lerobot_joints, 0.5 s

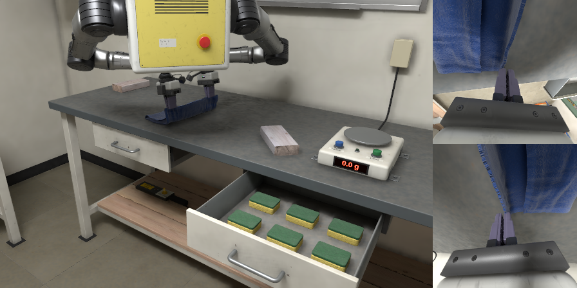R joints 53 46 -77 111 67 -95 -58, 412 -224 248, -16 -10 -98, 84 51 -19, 2. L joints 63 18 -101 119 67 -79 44, 283 -17 248, -17 -10 -98, -84 -51 19, 2. Torso joints 481. Base. Camera -1157 213 700, 88 -26 -40, -28 -96 1
{"right_j1.pos": 53.2, "right_j2.pos": 46.0, "right_j3.pos": -77.4, "right_j4.pos": 110.8, "right_j5.pos": 67.3, "right_j6.pos": -94.7, "right_j7.pos": -58.4, "right_grip.pos": 3, "left_j1.pos": 63.3, "left_j2.pos": 17.9, "left_j3.pos": -100.7, "left_j4.pos": 118.6, "left_j5.pos": 66.7, "left_j6.pos": -78.9, "left_j7.pos": 44.2, "left_grip.pos": 3, "t1.pos": 481.1, "forward.pos": 0.0, "left.pos": 0.0, "turn_left.pos": 0.0}

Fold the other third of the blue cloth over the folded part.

{"right_j1.pos": 64.7, "right_j2.pos": 27.0, "right_j3.pos": -89.2, "right_j4.pos": 80.1, "right_j5.pos": 81.7, "right_j6.pos": -103.8, "right_j7.pos": -66.0, "right_grip.pos": 0, "left_j1.pos": 60.8, "left_j2.pos": 27.6, "left_j3.pos": -93.1, "left_j4.pos": 103.6, "left_j5.pos": 90.6, "left_j6.pos": -71.5, "left_j7.pos": 13.4, "left_grip.pos": 0, "t1.pos": 481.5, "forward.pos": 0.0, "left.pos": 0.0, "turn_left.pos": 0.0}
